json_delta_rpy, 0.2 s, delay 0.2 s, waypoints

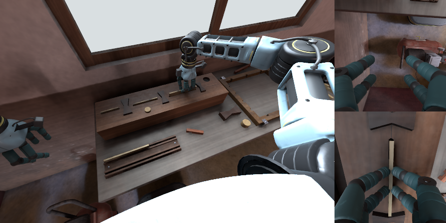R 528 -270 118, -2 -1 -100, -100 -3 2, 1, tips 19 -7 131, 19 10 131, -19 9 131, -19 -8 131. L 402 321 161, 0 0 -100, -100 -6 0, 49, tips 19 33 131, 19 -32 131, -19 -32 131, -19 32 131. Base. Head -20 54. Camera 122 -24 569, 54 -20 -81, -34 -94 0

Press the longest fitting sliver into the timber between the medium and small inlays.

{"right": {"position": {"x": -0.5, "y": -0.3, "z": -9.2}, "rotation": {"roll": 0.1, "pitch": -0.1, "yaw": 0.0}, "grip": 0.00, "thumb": {"thumb_x": 0.0, "thumb_y": 26.6, "thumb_z": -17.6}, "index": {"index_x": 0.0, "index_y": -38.6, "index_z": -30.0}, "middle": {"middle_x": 0.0, "middle_y": -37.6, "middle_z": -29.1}, "ring": {"ring_x": 0.0, "ring_y": 36.6, "ring_z": -28.0}}, "left": {"position": {"x": 0.0, "y": -0.1, "z": 0.1}, "rotation": {"roll": 0.5, "pitch": -0.5, "yaw": -0.2}, "grip": 0.45, "thumb": {"thumb_x": 0.0, "thumb_y": 0.2, "thumb_z": 0.0}, "index": {"index_x": 0.0, "index_y": -0.7, "index_z": -0.2}, "middle": {"middle_x": 0.0, "middle_y": -0.9, "middle_z": -0.5}, "ring": {"ring_x": 0.0, "ring_y": 1.2, "ring_z": -0.1}}, "base": {"forward": 0.1, "left": 0.4, "turn_left": 0.0}, "head": {"pan": 0.1, "tilt": 0.0}}
